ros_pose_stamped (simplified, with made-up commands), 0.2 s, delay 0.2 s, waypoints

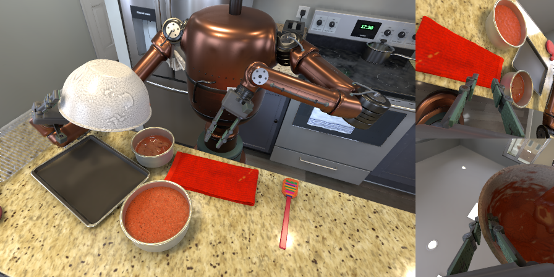R 647 -323 354, 18 72 67, -71 56 -42, 18. L 447 54 136, 43 -36 -83, 2 -91 41, 37. Camera 1029 175 712, -70 -18 -70, -28 96 4
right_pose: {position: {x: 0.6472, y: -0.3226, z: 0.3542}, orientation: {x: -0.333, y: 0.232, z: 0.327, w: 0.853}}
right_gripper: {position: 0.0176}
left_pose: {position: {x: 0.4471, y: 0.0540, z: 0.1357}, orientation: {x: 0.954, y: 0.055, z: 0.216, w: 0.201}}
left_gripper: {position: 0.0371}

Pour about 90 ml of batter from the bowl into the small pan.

right_pose: {position: {x: 0.6319, y: -0.3062, z: 0.3642}, orientation: {x: -0.407, y: 0.193, z: 0.289, w: 0.845}}
right_gripper: {position: 0.0005}
left_pose: {position: {x: 0.4461, y: 0.0538, z: 0.1361}, orientation: {x: 0.955, y: 0.054, z: 0.217, w: 0.196}}
left_gripper: {position: 0.0361}
